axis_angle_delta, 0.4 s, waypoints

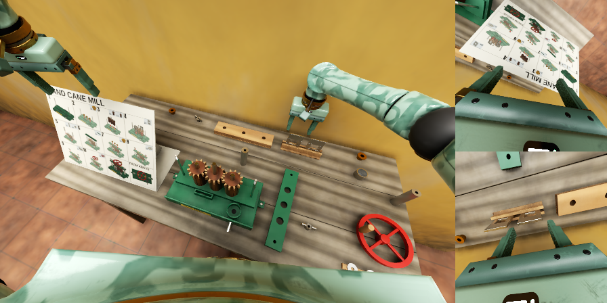R 592 -237 118, -1 0 -100, 27 96 -1, 65. L 484 426 340, 15 1 -99, -1 100 1, 110. Base. Camera 125 5 621, 57 4 -82, 6 -100 0

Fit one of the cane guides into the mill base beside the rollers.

right position: -0.1 0.0 -3.6; rotation: -0.63 0.56 -0.54 0.9
left position: 0.0 0.0 0.0
base: 0.0 0.0 0.0
